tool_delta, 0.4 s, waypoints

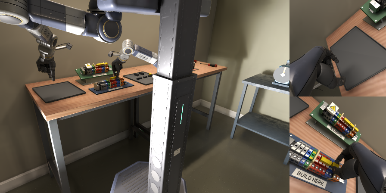R -182 334 1148, -3 100 5, -62 -6 78, 1, tips 15 36 125, 17 59 125, 7 45 63, -10 43 55, -22 42 50. L -499 287 919, -1 100 0, 65 1 -76, 28, tips 15 -17 125, 15 -77 125, 6 -43 74, -10 -40 66, -21 -39 59. Base. Camera 1235, 1 39 92, 100 -3 0

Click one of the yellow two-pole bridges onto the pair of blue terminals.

R500500503500500500499t500501499i500499499m500500500r500500500l500500500 L500500500500500500501t500501499i500500500m500500500r500500500l500500500 B500500500
